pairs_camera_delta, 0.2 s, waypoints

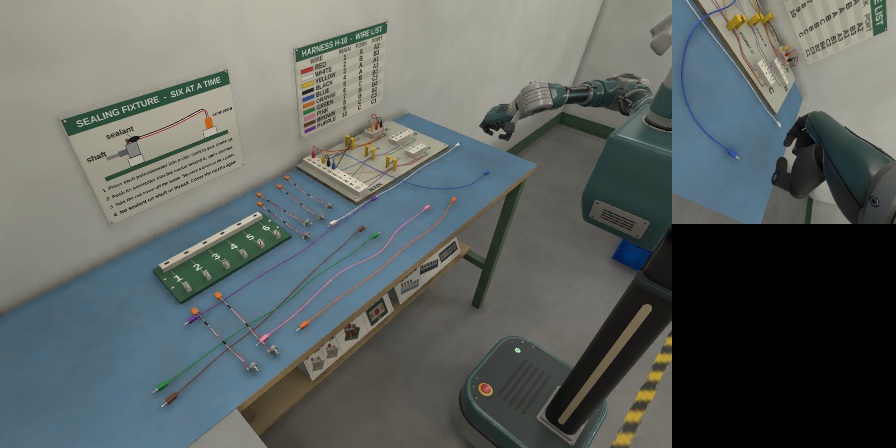R 519 -282 1346, 29 50 81, -72 -45 53, 9, tips 17 30 106, 18 64 108, 6 43 74, -10 40 66, -22 39 60. Base. Camera 1608, -1 -76 -65

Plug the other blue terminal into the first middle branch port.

position x=+2 y=+51 z=+43 rotation rx=+0.2 ry=-0.2 rz=-0.1 grip=-1 thumb thumb_x=+1 thumb_y=+0 thumb_z=+0 index index_x=+0 index_y=+0 index_z=+1 middle middle_x=+0 middle_y=+0 middle_z=-1 ring ring_x=+0 ring_y=+1 ring_z=-1 little little_x=+0 little_y=+0 little_z=+0 | base forward=-1 left=+0 turn_left=+0.0
